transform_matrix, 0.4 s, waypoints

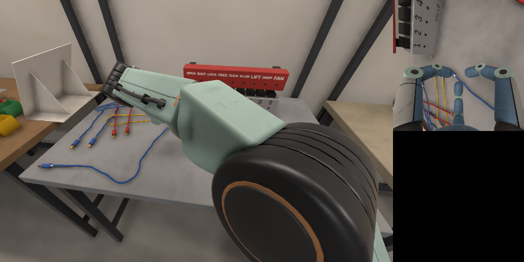R 540 365 968, 59 -23 -78, -72 28 -63, 27, tips 0 -22 133, 19 11 132, -19 11 133. Base. Camera 92 222 1318, 75 11 -66, 14 -99 0
matrix: -0.365 -0.722 0.588 0.540 -0.931 0.285 -0.229 0.365 -0.002 -0.631 -0.776 0.968; gripper: 0.027; thumb: 0.000 -0.022 0.133; index: 0.019 0.011 0.132; middle: -0.019 0.011 0.133
base: 0.000 0.000 0.000

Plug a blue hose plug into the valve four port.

matrix: -0.365 -0.722 0.588 0.540 -0.931 0.284 -0.229 0.364 -0.002 -0.631 -0.776 0.968; index: 0.019 0.011 0.133
base: 0.007 0.014 0.000
